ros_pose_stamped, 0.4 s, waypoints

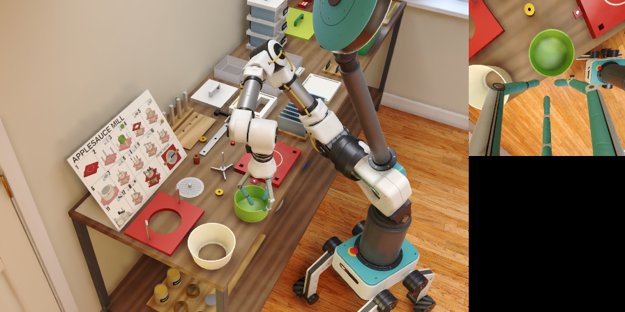R 535 -120 907, 0 0 -100, -83 56 0, 38, tips 0 -25 200, 22 13 200, -22 13 199. Base. Camera 1173 737 2119, -39 -61 -69, -85 53 0
pose: {position: {x: 0.5350, y: -0.1201, z: 0.9074}, orientation: {x: 0.470, y: -0.883, z: -0.002, w: 0.001}}
gripper: {position: 0.0380}
thumb: {thumb_x: 0.0000, thumb_y: -0.0252, thumb_z: 0.1995}
index: {index_x: 0.0218, index_y: 0.0131, index_z: 0.1999}
middle: {middle_x: -0.0221, middle_y: 0.0127, middle_z: 0.1994}
base: {forward: 0.0000, left: 0.0000, turn_left: 0.000}

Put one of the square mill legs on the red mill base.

pose: {position: {x: 0.5372, y: -0.1437, z: 0.9779}, orientation: {x: 0.474, y: -0.880, z: -0.002, w: 0.001}}
thumb: {thumb_x: 0.0000, thumb_y: -0.0253, thumb_z: 0.1995}
index: {index_x: 0.0216, index_y: 0.0131, index_z: 0.1999}
middle: {middle_x: -0.0222, middle_y: 0.0126, middle_z: 0.1994}
base: {forward: 0.0000, left: 0.0001, turn_left: 0.000}
